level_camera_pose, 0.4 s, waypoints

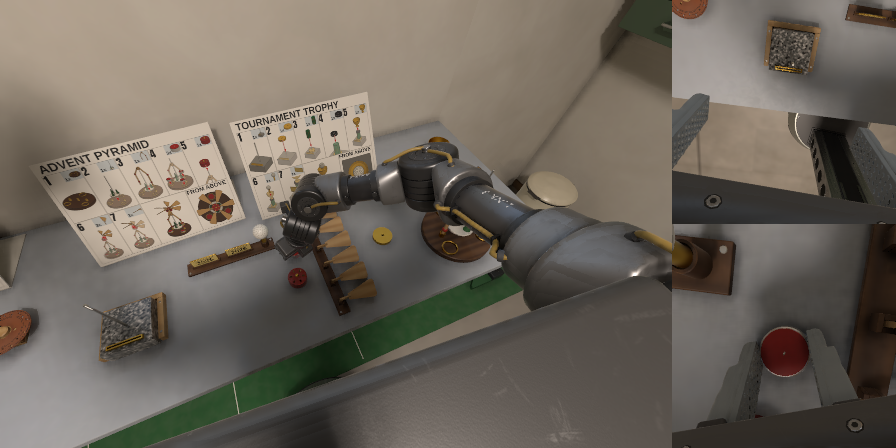R -122 708 416, -23 94 25, 74 0 67, 35. L -528 243 204, 0 100 0, 96 0 30, 110. Base. Head -17 54. Camera 1492, 0 81 58, 100 0 0
R470677354477594525574500567035 L368561301500600500596500530110 B500500500 E500500

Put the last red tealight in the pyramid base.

R474662354479594527577500563000
